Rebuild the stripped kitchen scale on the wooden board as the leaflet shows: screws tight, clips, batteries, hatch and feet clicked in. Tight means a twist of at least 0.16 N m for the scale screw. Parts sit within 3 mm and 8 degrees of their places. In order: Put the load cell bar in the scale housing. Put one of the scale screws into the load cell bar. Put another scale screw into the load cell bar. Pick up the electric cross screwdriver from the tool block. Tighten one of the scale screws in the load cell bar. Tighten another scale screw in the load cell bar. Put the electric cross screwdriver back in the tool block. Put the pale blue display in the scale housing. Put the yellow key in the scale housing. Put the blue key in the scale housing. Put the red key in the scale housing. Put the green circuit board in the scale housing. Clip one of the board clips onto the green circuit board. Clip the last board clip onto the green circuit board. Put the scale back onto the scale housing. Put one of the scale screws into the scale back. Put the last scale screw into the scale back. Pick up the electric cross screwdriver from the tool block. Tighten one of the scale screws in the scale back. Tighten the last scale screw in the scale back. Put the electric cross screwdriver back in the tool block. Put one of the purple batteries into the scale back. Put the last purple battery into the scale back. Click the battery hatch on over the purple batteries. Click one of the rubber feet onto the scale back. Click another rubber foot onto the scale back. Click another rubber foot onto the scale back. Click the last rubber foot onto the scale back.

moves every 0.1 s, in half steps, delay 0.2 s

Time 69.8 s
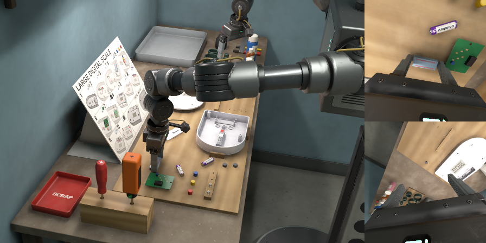C532 R558692671491599511421500439110e592597710 L491735544500600500481500402060e527637504

L500500500500502500490e500496502
L500500500500502500490
L500500500500500500500
hold
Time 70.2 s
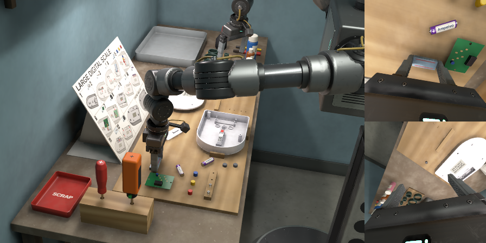C532 R558692671491599511421500439110e591597710 L491735544500600500480500402059e527636504

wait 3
L500474500
L504452503500502500500
L519448520500514500500
L539460541500530500500
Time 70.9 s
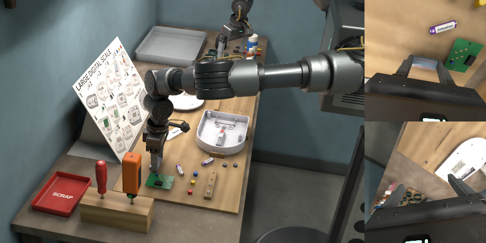C532 R558692671491599511421500439110e591597710 L491733544500600500480500402059e527635504

L558468563500544500500
L572470578500554500500e496466535
L577472583500558500500
L579474585500558498500
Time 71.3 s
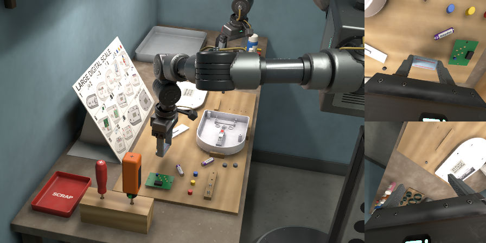C532 R558692671491599511421500439110e591597710 L499724551500600500462500407059e527629504

L579484583500558498500
L577488583500558500500
L577496583500558500500e506486578
L577498585500560500500
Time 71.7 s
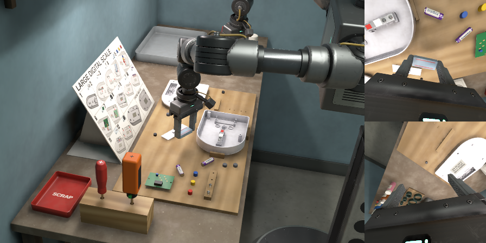C532 R558692671491599511421500439110e591596710 L515719569500600500427500432059e527624516

L579502583500560498500
L577502583500558498500
L577508581500556500500
L572510578502554500500
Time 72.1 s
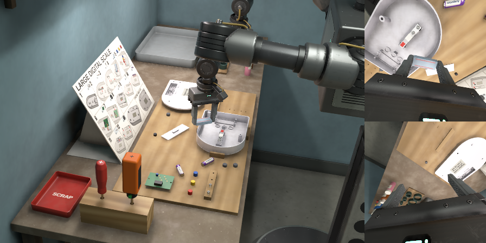C532 R558692671491599511421500439110e592597710 L531718587500600500405500469059e528622533

L563512569502548500500
L551512556500538500500e524500564
L535512538500526500500
L521510522500516500500
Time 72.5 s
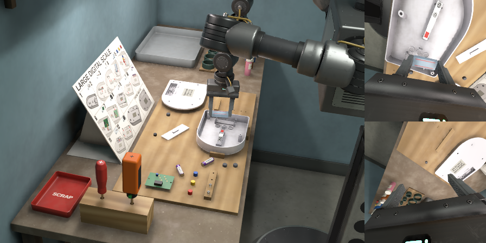C532 R558692671491599511421500439110e592597710 L546721603500600500400500508059e533624550

L509510507
L502510502
L500508500
hold
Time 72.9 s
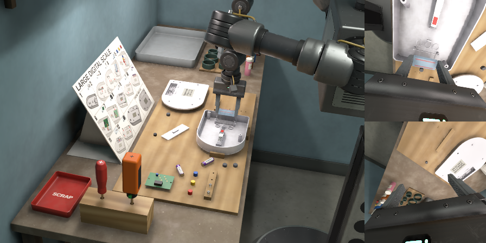C532 R558692671491599511421500439110e592597710 L552723609500600500402500521059e536624558

L500500500
L500498500500502500500
hold
L500500498
